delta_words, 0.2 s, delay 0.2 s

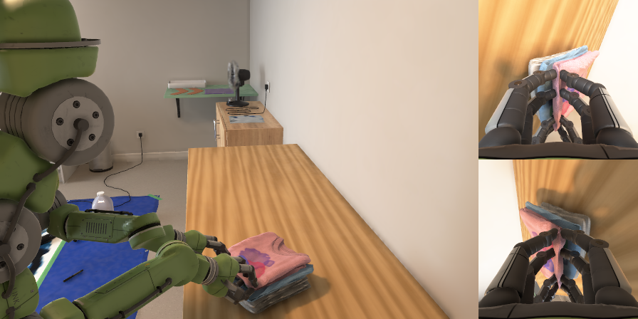R 16 601 776, 58 61 54, -48 79 -38, 0, tips 19 -5 147, 18 11 145, -18 8 146, -18 -11 147. L -54 602 869, 67 61 42, 49 -79 38, 1, tips 18 7 146, 18 -9 145, -18 -9 145, -18 9 147. Base. Camera 688, 0 34 94, 100 1 0

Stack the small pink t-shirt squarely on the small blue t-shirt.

R left 2 up 2 near 1 tipaway 0 close 1t500493498i500501499m500502498r500500497 L left 2 up 3 near 1 tipaway 0 close 1t501506499i500497499m500497499r500502497
